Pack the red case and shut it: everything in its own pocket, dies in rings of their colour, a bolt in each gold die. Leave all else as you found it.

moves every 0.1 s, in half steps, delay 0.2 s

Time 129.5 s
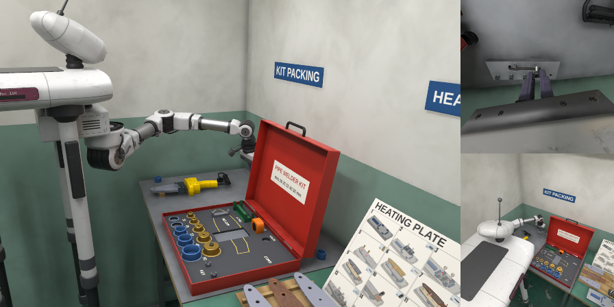C518 R528652625516598509452500588012e429588631

R428500410
R440500400
R453498393
R463498388
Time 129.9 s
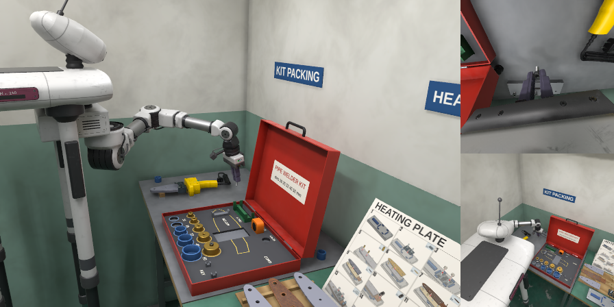C518 R510652611516598509452500588012e415584635

R471498386
R473498385
R471498386498500500500
R471498386
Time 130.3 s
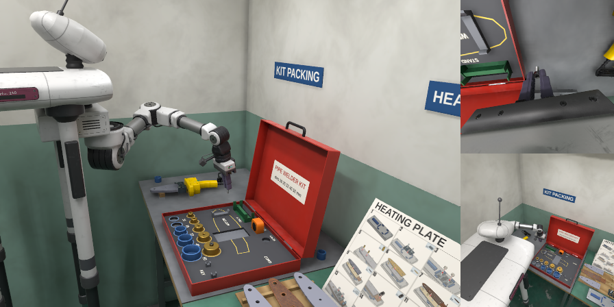C518 R501651588515598509452499588012e418581634

R471496386
R471496386
R471498388
R471498388
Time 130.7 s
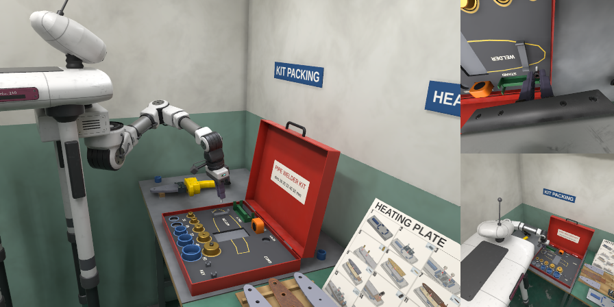C518 R494650565516598509452500588012e429578629

R471498386498502500500
R471496386
R471498390498500500500
R473500395
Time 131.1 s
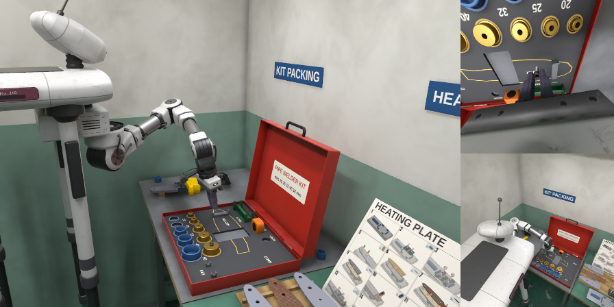C518 R488650542515598509453499588012e445575619

R479508415
R484514443
R492512472
R497504490
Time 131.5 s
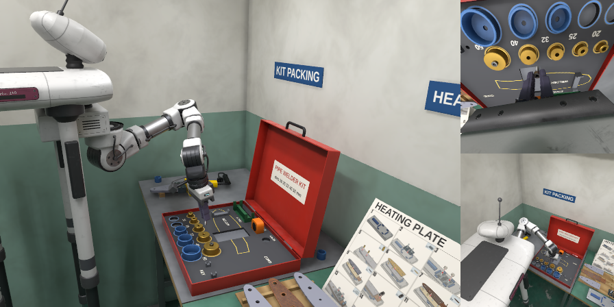C518 R482650521515598509452500588012e461573604

hold
hold
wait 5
R502512500
R502522500
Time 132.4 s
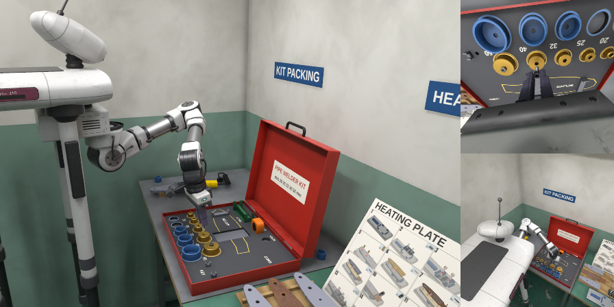C518 R481651517515598508453500588012e464574601

R500526500
R500524500
R500522500
R500522500
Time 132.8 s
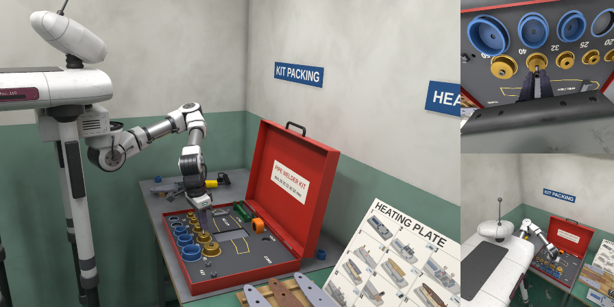C518 R481656517515598508452500588012e465576600

R500522500
R500522500
hold
R500504502
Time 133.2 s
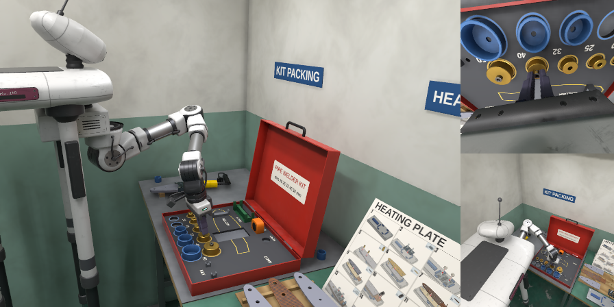C518 R481660517515598508453500588012e466578600

hold
hold
R500502500500500500512
hold
hold
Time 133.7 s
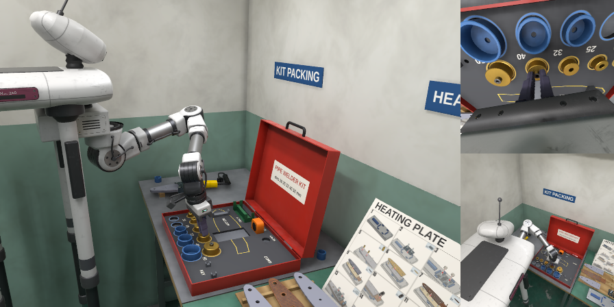C518 R481661517516598508453500588012e466579600

hold
R500502502
hold
R500496502
R500482500e498498500
R503470510
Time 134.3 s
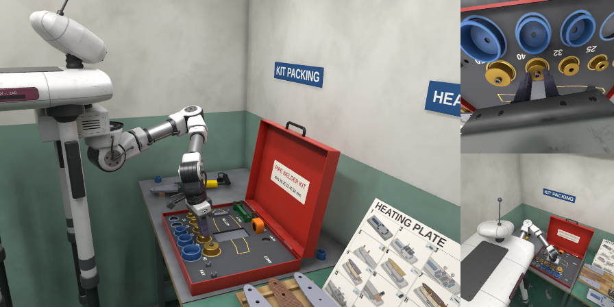C518 R481661517515598508453500588024e466579600

R506464526
R509468556500500502500
R515478583
R518492603500500502500
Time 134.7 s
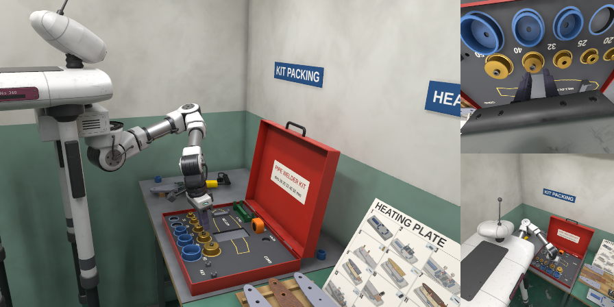C518 R482655521516598508453500588024e463577603

R521500609500500502500
R521504611
R519504611500500502500
R519504611500500502500
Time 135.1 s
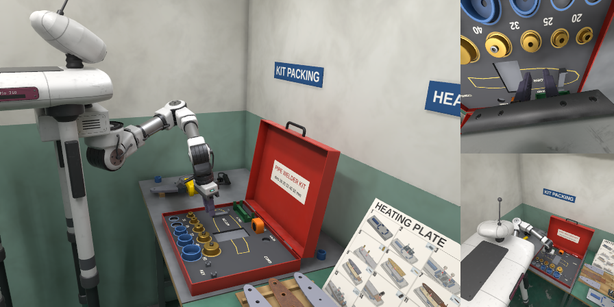C518 R486653542514599507453500588024e448576618

R521504611
R521504611500500502500
R523504611
R525504611500500502500
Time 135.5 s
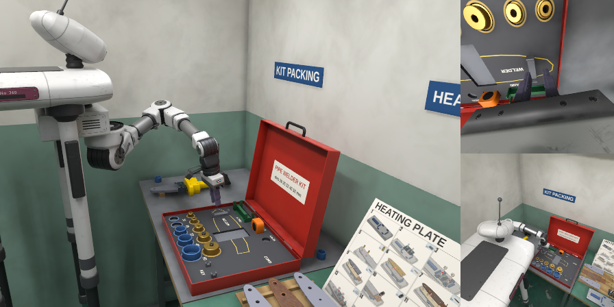C518 R491654564513599507453500588024e430578629

R531504608
R537504606500498502500
R544504601e490522507
R554504597500500502500
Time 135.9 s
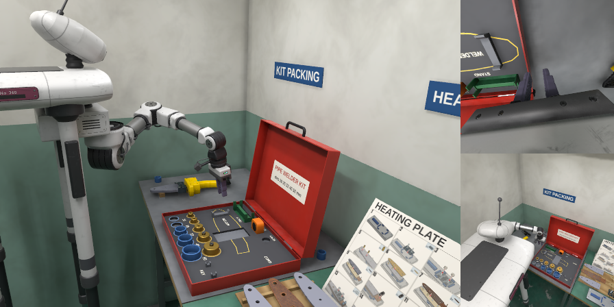C518 R497655587511599506453500588024e418580634

R564504590
R575502579500500502500
R586502567
R596502554500500500500
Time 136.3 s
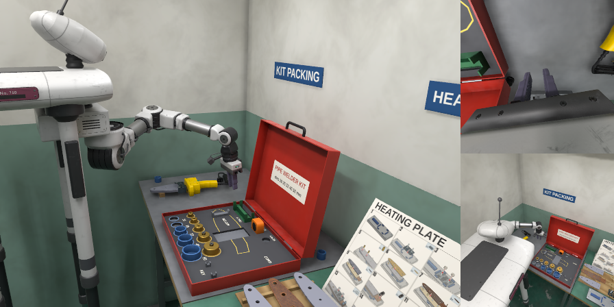C518 R509656606510599505453500588024e418585635

R603502544500500500500
R606502533
R606504529500500500500
R592508524
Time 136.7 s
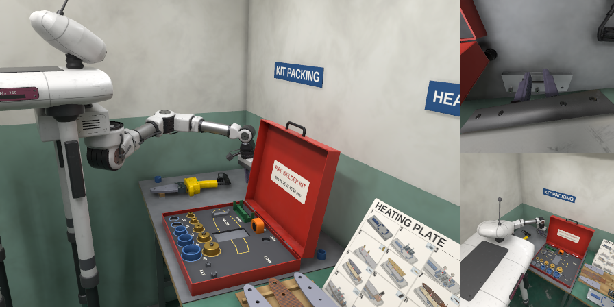C518 R529657617508600504453500588024e433589630

R567516516
R541516509502500500500
hold
hold
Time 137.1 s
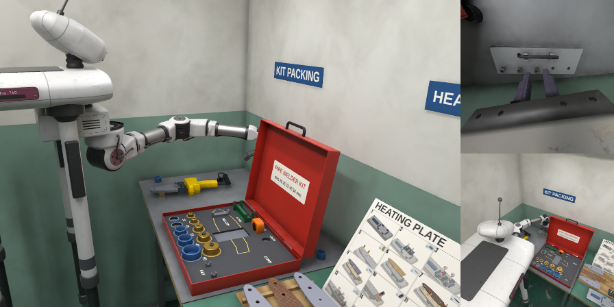C518 R545660622508600504453500588024e450593620

hold
hold
hold
hold
hold
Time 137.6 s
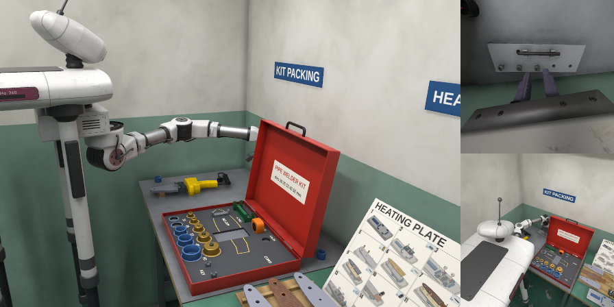C518 R547660622508600504453500588024e452594618

R502516500
R500532500
R500538500
R500528502
R500516500
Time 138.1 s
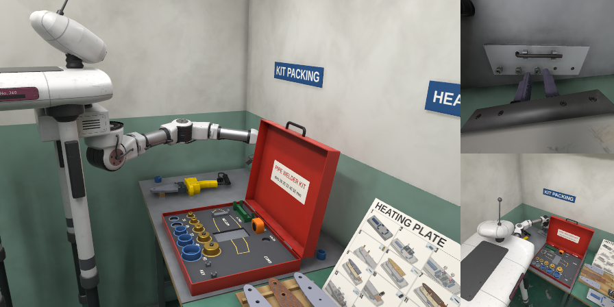C518 R547664622507600504453500588024e452596618

hold
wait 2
R500500500500500500476
hold
hold
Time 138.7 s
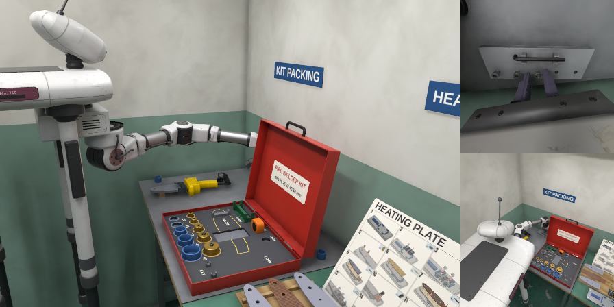C518 R547667622508600504453500588024e452598618

hold
hold
hold
R500488500
R500470500
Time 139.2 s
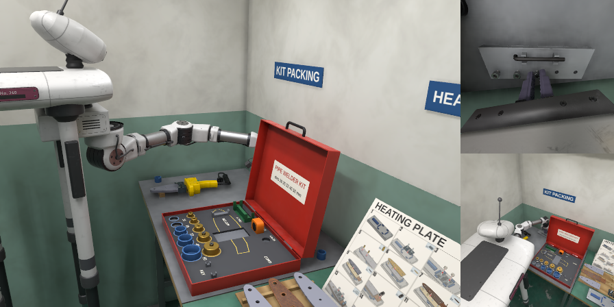C518 R547667622508600504453500588012e452598618

R490454499
R472454496
R443460492
R415474487
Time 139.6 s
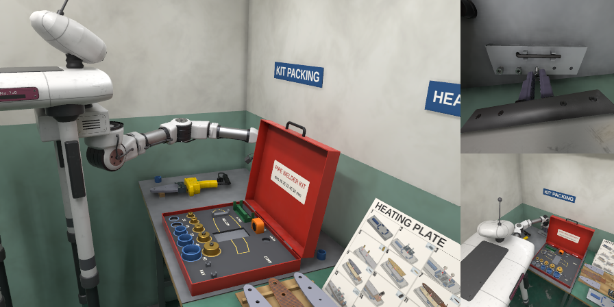C518 R545661622508600505453500588012e451595619

R397484482
R390492475
R394494465
R397496452
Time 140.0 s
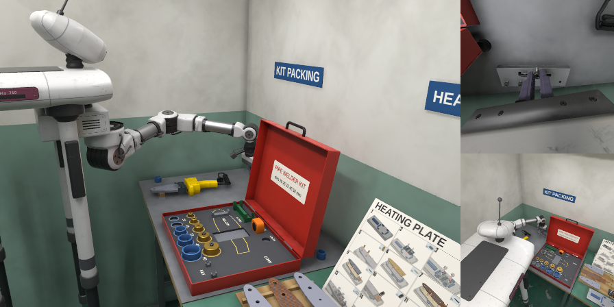C518 R528655619508600505453500588012e436589628

R406496438
R413496425
R425494415
R434494408
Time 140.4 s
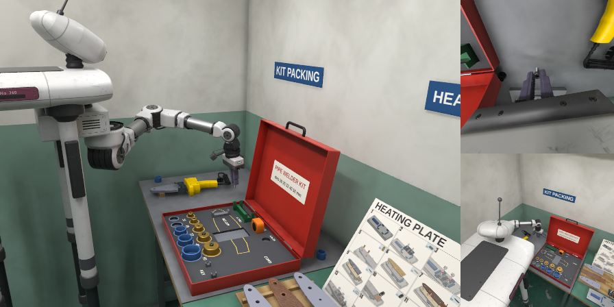C518 R507654609509600505453500588012e418584634

R444494401
R451496395
R459496392
R465496390
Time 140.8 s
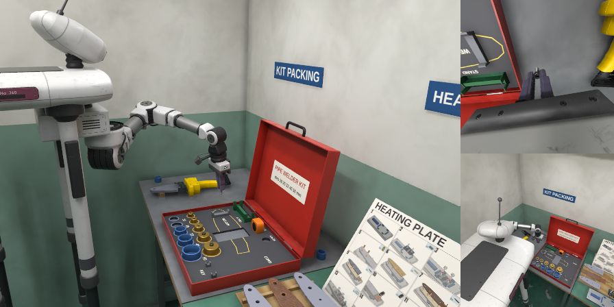C518 R493653590508600505453499588012e412580635

R469494390
R471494388498500500500
R471494390
R471494390
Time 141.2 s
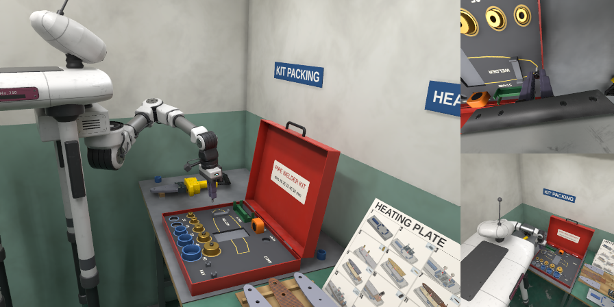C518 R486651568508600505453499588012e420577632

R471496392498500500500
R471498394
R474502407
R480510431
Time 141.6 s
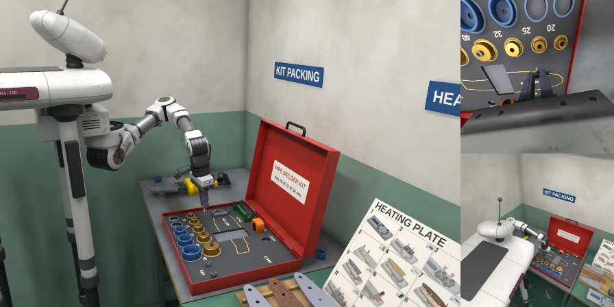C518 R479650546508600505452500588012e435574625

R487512459
R495506482
R500502496
hold
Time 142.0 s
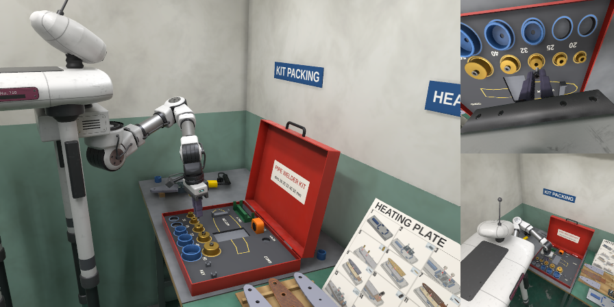C518 R475652533508600505452500588012e448573616

hold
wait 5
R500510500
R500522502
R500526500
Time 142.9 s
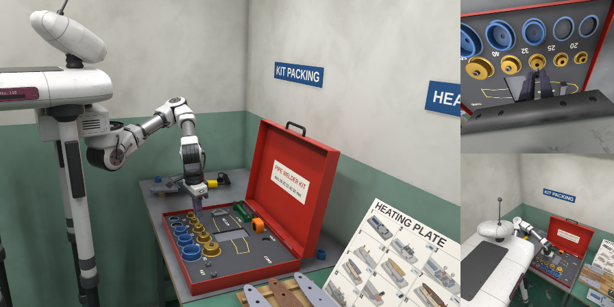C518 R475652533508600504453500588012e448573616

R498524500
R500522500
R500522502
R502522500
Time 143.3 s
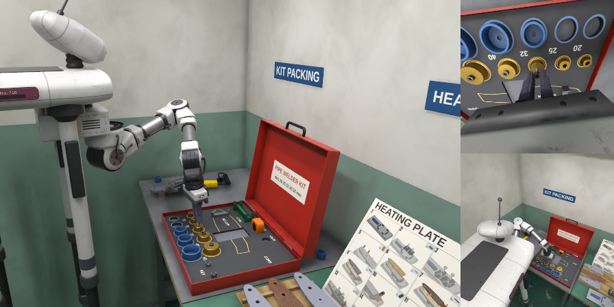C518 R475657533508600504453500588012e450575616

R500520500
R500514500
hold
hold
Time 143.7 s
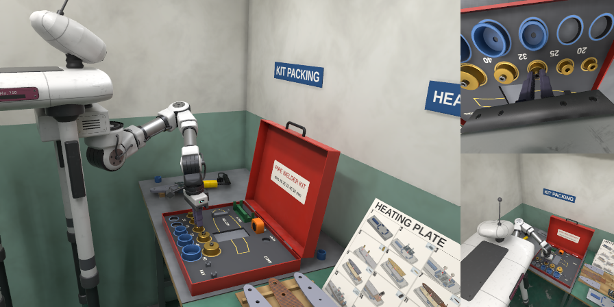C518 R475662533508600504453500588012e451577615

R500502500500500500512
hold
hold
hold
R498500502
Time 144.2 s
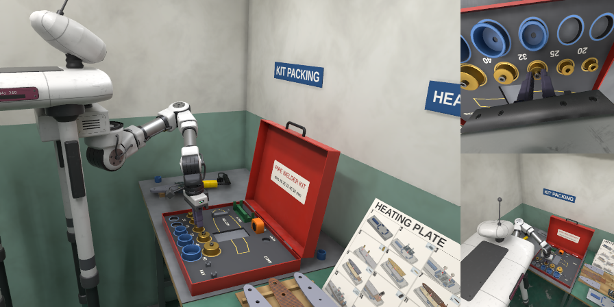C518 R475662533508600504453500588022e451578615

R500490500
R500476504
R507464518
R514462539500502500500
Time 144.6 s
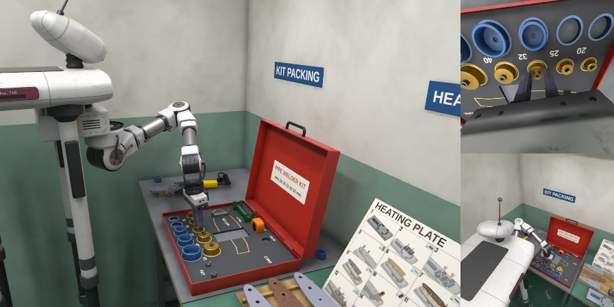C518 R475660533508600504453500588024e451577615

R528474568500504500500
R538486594500506502500
R541496606500508502500
R541502608500508500500
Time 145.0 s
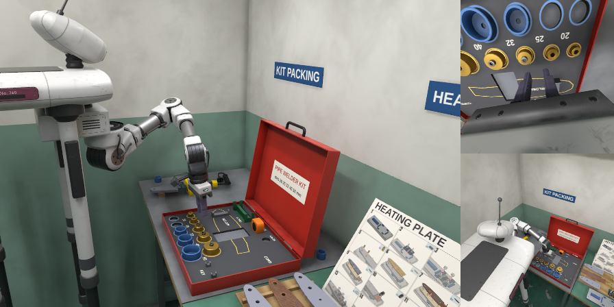C518 R479654543508600504454500589024e443574621

R543504610502506500500
R543504610502506500500
R543504608502506500500
R543504608500506500500
